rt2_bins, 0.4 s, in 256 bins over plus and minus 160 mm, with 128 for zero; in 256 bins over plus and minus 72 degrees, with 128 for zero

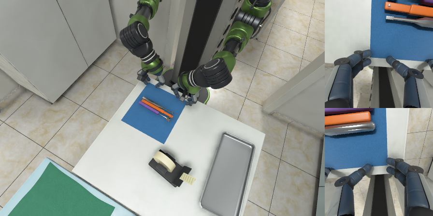R 395 27 20, -1 1 -100, 14 -99 -1, 32, tips 0 -25 145, 12 24 146, -12 24 146. L 371 180 20, 0 -2 -100, 16 -99 2, 32, tips 0 25 145, 12 -24 146, -12 -25 147. Base. Camera 749 303 669, -39 -23 -89, -61 79 7

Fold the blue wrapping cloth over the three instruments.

0 128 128 126 128 128 128 189 128 128 128 128 128 128 128 128 128 128 128 126 128 128 128 189 128 128 128 128 128 128 128 128 128 128 128 128
